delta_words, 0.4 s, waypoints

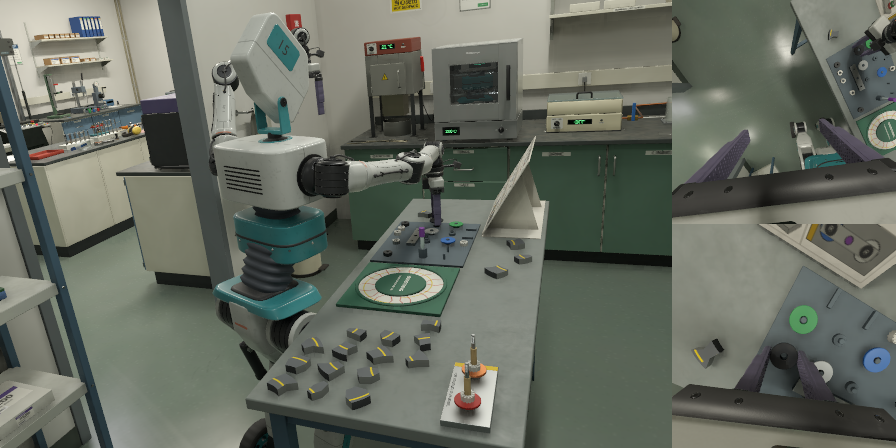R 305 663 1880, 0 100 0, -3 0 -100, 49. L -128 242 2013, 0 100 0, 72 0 -69, 128. Base. Camera 1519, -3 32 95, 100 10 0

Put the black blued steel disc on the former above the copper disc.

R right 8 up 52 near 38 tipaway 0 close 8 L right 0 B500500500
